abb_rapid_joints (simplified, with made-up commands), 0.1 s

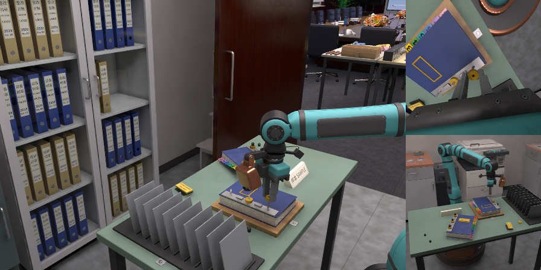R joints -42 -19 117 0 82 -37, 358 267 112, -1 0 -100, -98 19 1, 24. Base. Camera -248 1011 695, 72 -58 -38, -62 -78 0
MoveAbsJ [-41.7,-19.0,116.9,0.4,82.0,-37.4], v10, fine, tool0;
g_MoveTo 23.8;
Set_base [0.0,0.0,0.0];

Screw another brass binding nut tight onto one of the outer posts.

MoveAbsJ [-41.6,-19.0,117.2,0.4,81.8,-37.4], v20, fine, tool0;
g_MoveTo 0.0;
Set_base [0.0,-0.1,0.0];
